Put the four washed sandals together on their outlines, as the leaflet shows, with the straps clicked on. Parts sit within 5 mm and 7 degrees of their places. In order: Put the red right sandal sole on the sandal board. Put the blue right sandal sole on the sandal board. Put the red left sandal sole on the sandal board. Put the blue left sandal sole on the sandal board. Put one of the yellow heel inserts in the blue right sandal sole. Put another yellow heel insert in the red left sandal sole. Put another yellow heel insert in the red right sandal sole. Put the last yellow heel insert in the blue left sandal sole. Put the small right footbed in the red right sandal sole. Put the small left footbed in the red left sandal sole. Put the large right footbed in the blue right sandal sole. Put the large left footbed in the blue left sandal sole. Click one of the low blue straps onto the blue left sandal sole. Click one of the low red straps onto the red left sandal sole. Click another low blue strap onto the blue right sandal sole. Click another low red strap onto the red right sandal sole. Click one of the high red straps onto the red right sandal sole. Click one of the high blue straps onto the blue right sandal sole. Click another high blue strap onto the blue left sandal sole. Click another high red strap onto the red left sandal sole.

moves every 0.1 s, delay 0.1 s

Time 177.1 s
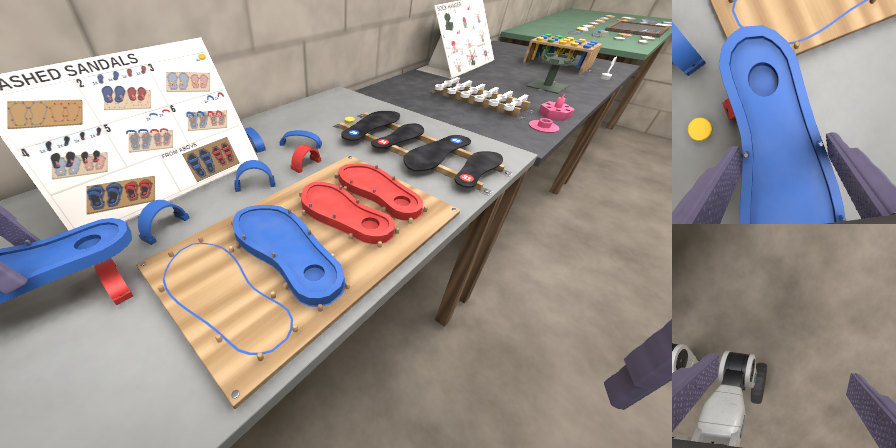C542 R583582276500600500597500474128e632524220 L396584322529596498542486410084e364538250

L551510502500536499500
L550510503500536499500
L549510503501537500500
Re500500500 L549510503500537500500e521497544
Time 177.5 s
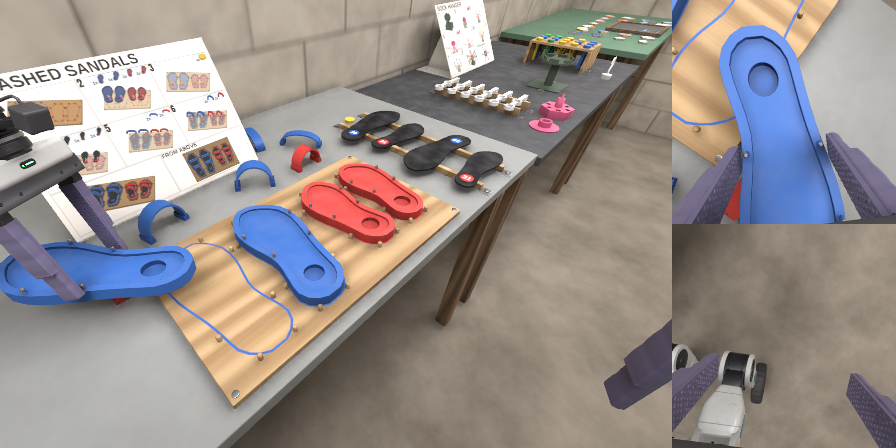C542 R583582276500600500597500474128e632524220 L419589323524596483487486402084e368537266

L547510503500535500500
L541508503500531499500
L535508502500526499500
L524505502501518499500
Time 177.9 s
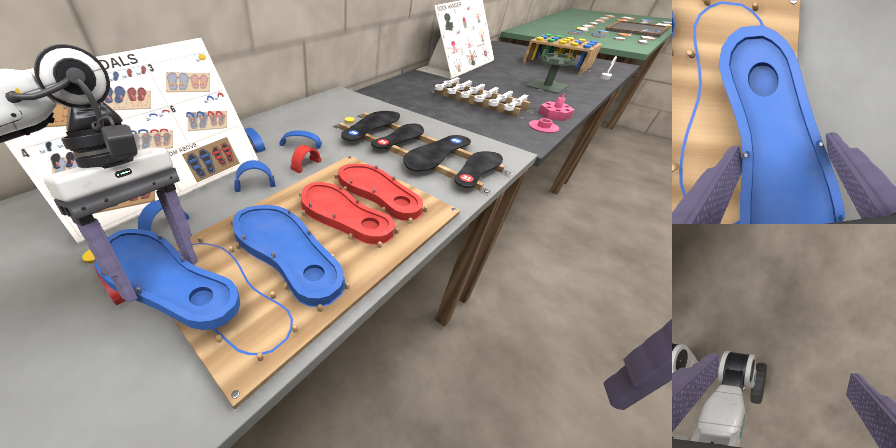C542 R583582276500600500597500474128e632524220 L438594325512595473441485421084e378537285

L515503502501511500500
L507500501
L502500500500501500500
hold
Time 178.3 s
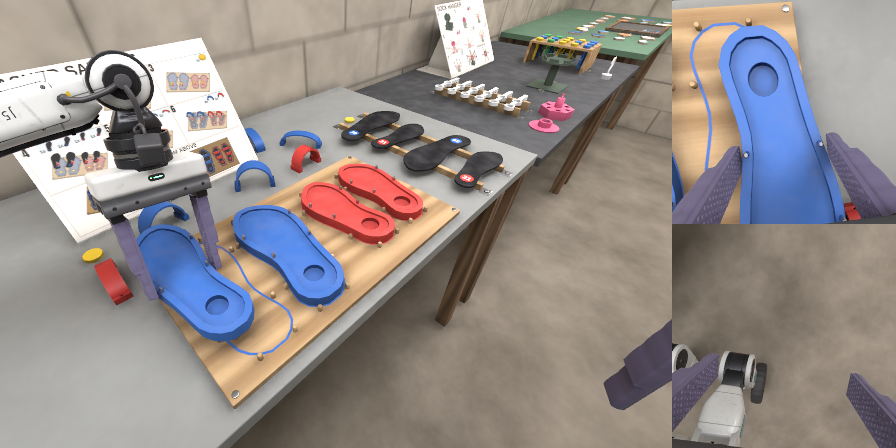C542 R583582276500600500597500474128e632525220 L444595325508596472430486430084e384537292

hold
L510499500
L520499501
L523502501
